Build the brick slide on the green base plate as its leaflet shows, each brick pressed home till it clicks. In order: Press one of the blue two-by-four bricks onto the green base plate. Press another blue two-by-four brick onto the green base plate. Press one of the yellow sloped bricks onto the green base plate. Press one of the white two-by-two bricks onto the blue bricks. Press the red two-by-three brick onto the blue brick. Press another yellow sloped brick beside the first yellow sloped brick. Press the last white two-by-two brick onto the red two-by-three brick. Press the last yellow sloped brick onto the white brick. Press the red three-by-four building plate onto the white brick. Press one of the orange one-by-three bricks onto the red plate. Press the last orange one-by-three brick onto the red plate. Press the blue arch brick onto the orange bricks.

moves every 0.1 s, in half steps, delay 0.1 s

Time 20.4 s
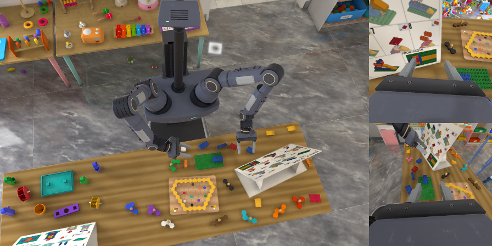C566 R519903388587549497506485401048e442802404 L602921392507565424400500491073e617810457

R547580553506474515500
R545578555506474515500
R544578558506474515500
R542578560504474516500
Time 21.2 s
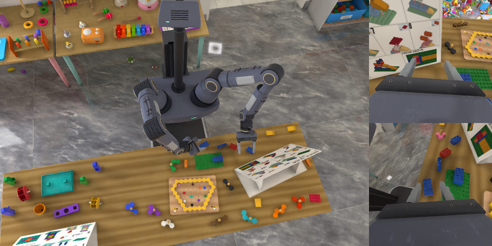C566 R540938412568566533545498411048e475825390 L603921392507565424400500491073e616810457

R508518517501494504500
R502506508500496502500
hold
hold
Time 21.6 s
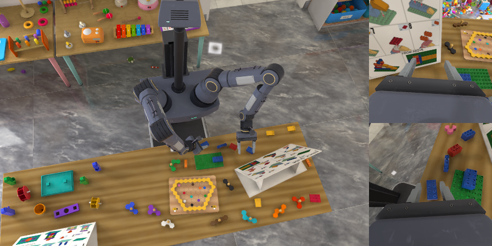C566 R542943416563568538551500414048e481828390 L602921392507565424400500491073e616810457

hold
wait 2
R498498502 L496498499
hold
R497498503
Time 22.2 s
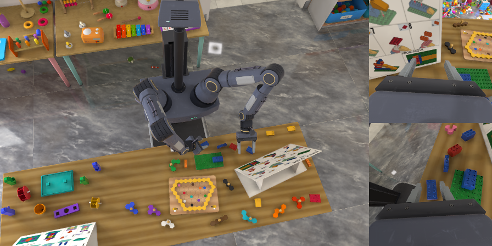C566 R542942416563568538551500414048e481828390 L602921392507565424400500491073e616810457

hold
hold
hold
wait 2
R500516500
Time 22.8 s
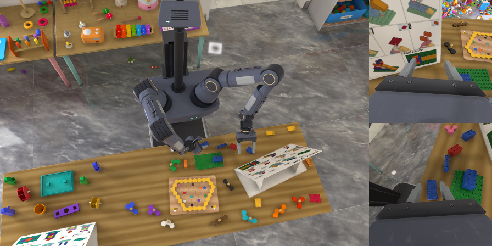C566 R542942416563568538551500414048e481828390 L602921392507565424400500491073e616810457

R504532499
R507538503
R505536505
R503528505
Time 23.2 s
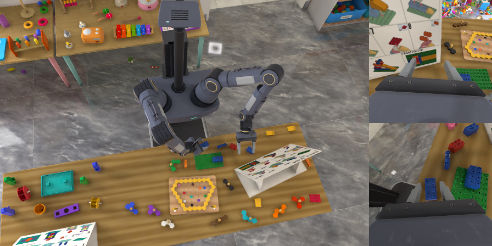C566 R544949416563568538551500414048e482834388 L602921392507565424400500491073e616810457

R503518503
hold
hold
hold
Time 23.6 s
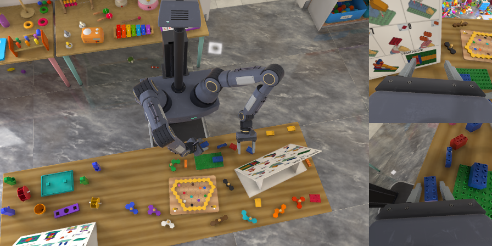C566 R544953416563568538551500414048e483839387 L602921392507565424400500491073e616810457

R498500500500502500460
R498500500500502500460
R497498503500500500460
hold
R498498502500500500460
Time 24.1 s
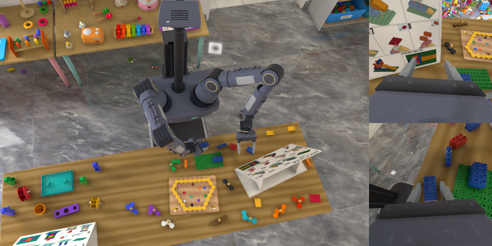C566 R544953416563568537551500414045e483839387 L602921392507565424400500491073e616810457

R498500500500500500469
hold
hold
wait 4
R498480502
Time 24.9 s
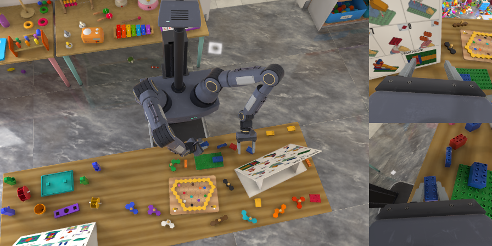C566 R544953416563568537551500414030e483839387 L602921392507565424400500491073e616810457

R498458500
R502440491500508500500e492442518
R505436476500516500500e482440519
R510444453500526498500e474452512
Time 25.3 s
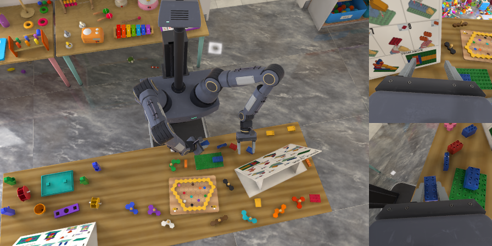C566 R544945415564568536549500413030e481831389 L602921392507565424400500491073e616810457

R514464429500532498500e476474503
R516484416500534500500
R516498416500534500500
R511516434500526498500
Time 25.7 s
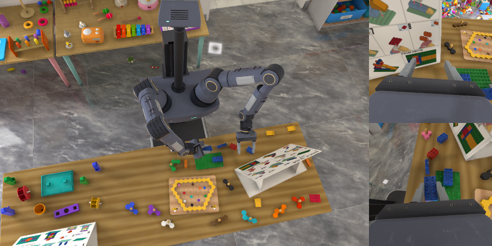C566 R547937401570568521528500404030e477824390 L602921392507565424400500491073e617810457

R507530457498518500500
R502528481498510500500
R499520494
R498510500
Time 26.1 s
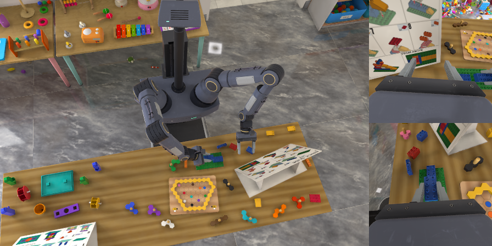C566 R550942390572568510514500401030e476830387 L602921392507565424400500491073e617810457

hold
hold
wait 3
R498506500
R498514498
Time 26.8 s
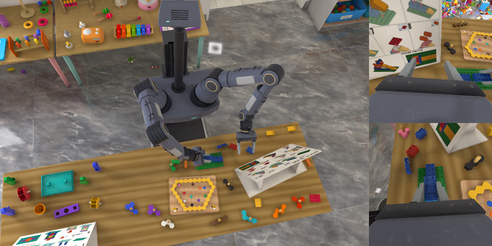C566 R550943390572568510514500401030e476831387 L602921392507565424400500491073e617810457

R498520498502500500500
R498520500
R498518500
R500514502
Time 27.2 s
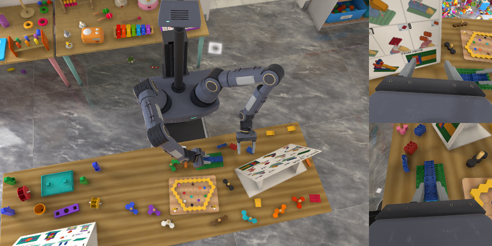C566 R550948390572568510514501401030e476835386 L602921392507565424400500491073e617810457

R500510502
R498506502
hold
R498502500
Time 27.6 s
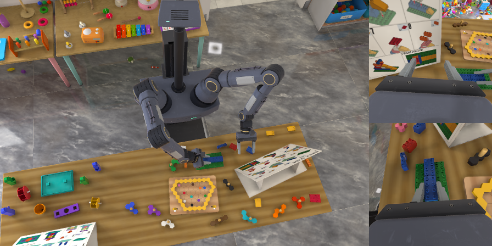C566 R550950390572568510514501401030e477838385 L602921392507565424400500491073e617810457

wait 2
R498504500
R498508500
R498512500
R497514503498500502500
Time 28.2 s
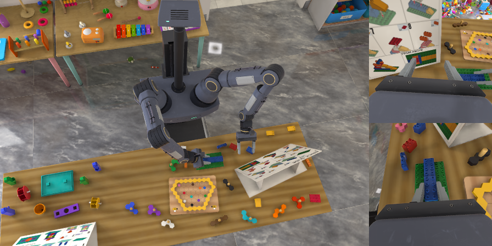C566 R550950390573568510514501401030e477838385 L602921392507565424400500491073e617810457

R497518503
R496520501
R496522501
R497526503499500506500
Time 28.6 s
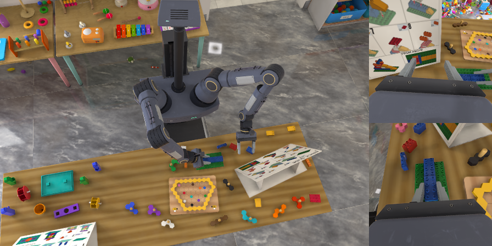C566 R550950390573567510514500401030e477839385 L602921392507565424400500491073e617810457

R497526503
hold
R496526501
hold
hold
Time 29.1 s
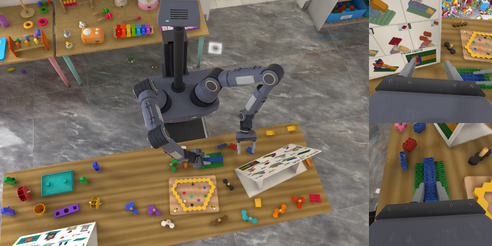C566 R550951390573567510514500401030e477839385 L602921392507565424400500491073e617810457

R497512503500500502500
R498500502500500500512
R498498502
hold
hold
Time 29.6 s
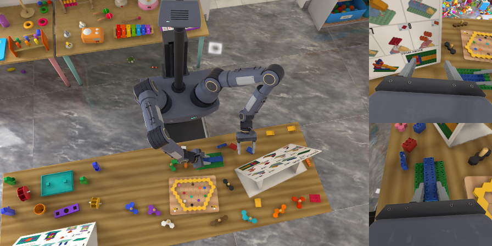C566 R550951390573567510514500401039e476839384 L602921392507565424400500491073e617810457

R498496502
L498498502
hold
hold
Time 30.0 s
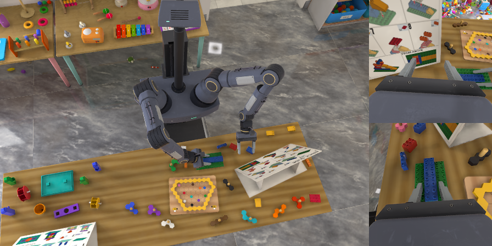C566 R550951390573567510514500401042e476839385 L602921392507565424400500491073e617810457

R498480502 L508500506498496500474
R496458499 L520504514500490500500
R480442492500508500500e481446515 L534506521500484500500
R457438483500518500500 L540508524500480500500
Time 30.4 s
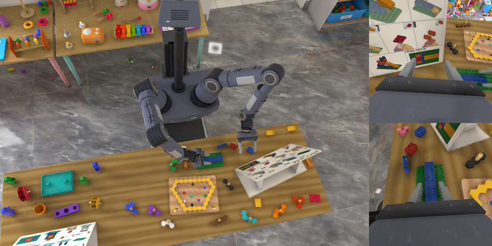C566 R549945389573567510513500401042e475835385 L606922394511565425401500486070e617810458

R434450472500526500500 L545510527500476500500
R413464460500530500500 L550512530500474500500
R402476457500532500500 L552512531500474500500
R400482459500534500500 L553512533500474500500e516514517
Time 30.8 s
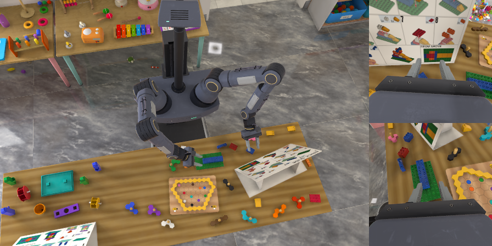C566 R533935382573568494492500400042e464823389 L616924400524565428405499468047e619812460

R401484461500534500500 L553512533502474498500e516514517
R399484462500534500500 L553512533502474500500
R395484464500534500500 L550510532500474500500
R394486469500534500500 L550510532500472500500e515516519
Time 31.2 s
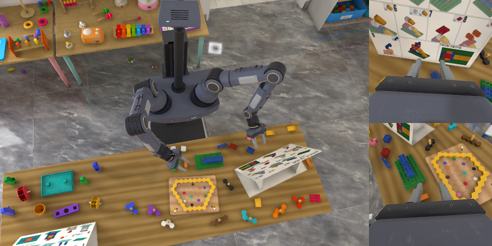C566 R511931373569568476467500406042e452817392 L628927406537565434413500450047e622814463

R394484475500534500500 L553512533500472500500
R395484479500534500500 L553512533500474500500
R394484483500534500500 L551510534500474500500e513514520
R391484490500534500500 L551510534500474500500e514516524
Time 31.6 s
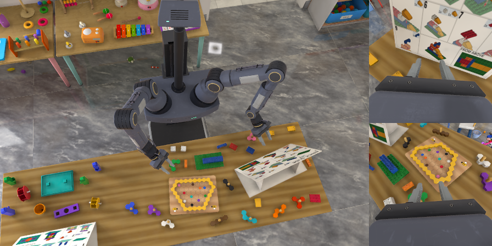C566 R488928368561568459444500417042e440812396 L640930413550565443425499434047e625817467

R389482499500534500500 L551512535500474500500
R392484504500534500500 L551512534500474500500
R394484512500534500500 L551510534502474500500
R391484519500534500500 L551510534502474500500e510516516
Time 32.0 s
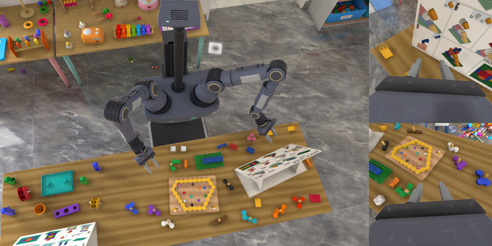C566 R464924367548568444424500435042e430807404 L652933421560566454440499420047e627820470

R393482527500534500500 L549512534500474500500e513518520
R397482534500534500500 L549512536500474500500
R400484539500532500500 L551510534500474500500
R400484546500534500500 L551510534500474500500
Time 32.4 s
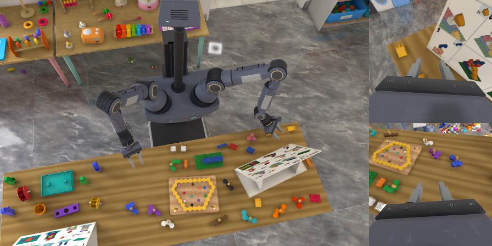C566 R441920374532568434410501457042e421803412 L663936428568566468457500410047e629823473

R404484549500534500500 L547510534500474500500
R404484555500534502500 L549512534500474500500
R407484558500534500500 L549512534500474500500
R409486560500534500500 L547510534500474500500
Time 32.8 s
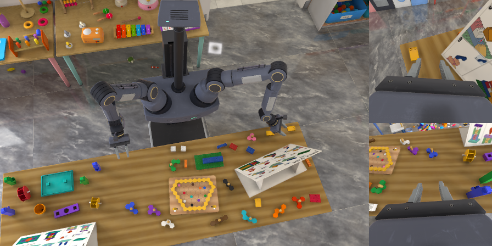C566 R419917385514568428402500482042e415799422 L674939435573566482476499403047e630826472

R412486563500534500500 L547510534500474500500
R411486568500534500500 L549510534500476500500
R415486567500532500500 L539508528500480502500
R415486567500532500500 L530506522500482500500
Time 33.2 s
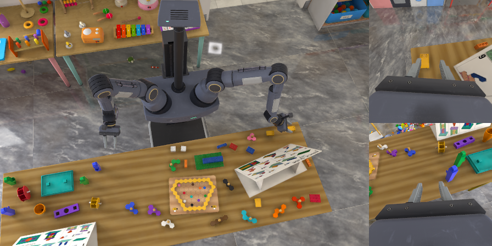C566 R400914399495568427400501508042e411797431 L685941442574567496495499400047e631829471

R432488554500526500500 L518504514500488500500
R452492540502520502500 L510502510500494500500
R474496520 L505500505
R493498506500502500500
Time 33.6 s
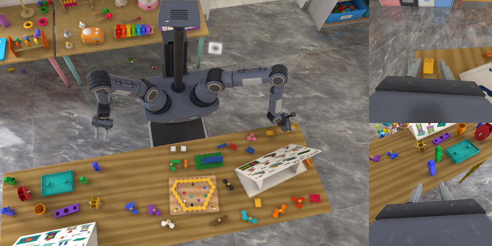C566 R387911410481568429403500525042e409796436 L689942445574567502503499400047e632831470

hold
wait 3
R500502500
hold
hold
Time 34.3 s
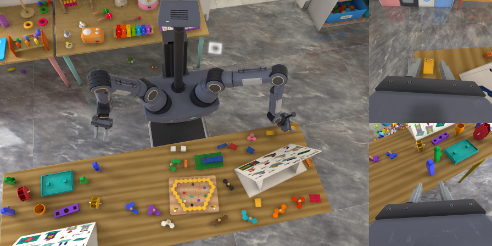C566 R387911410482568429403500525042e409796436 L689942445574567501502499400047e632831470

hold
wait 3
L503514505500498500500
L506530507
L508538506
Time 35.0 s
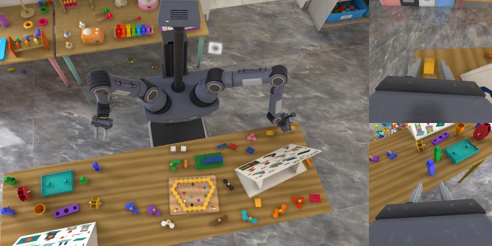C566 R387912410482568429403500525042e409796436 L689945446574567502503500400047e633832470

L509538504502500500500
L507528503
L502516500
L500506502
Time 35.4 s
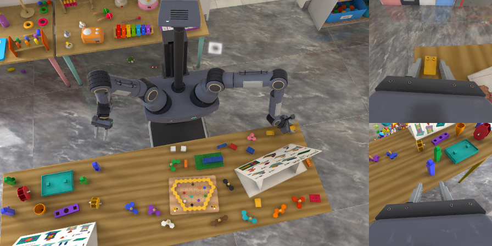C566 R387912410482568429403500525042e409796436 L691952446574567503503500400047e635839469

hold
hold
L500500500500500500460
L500500500500500500460
L498498500500500500460
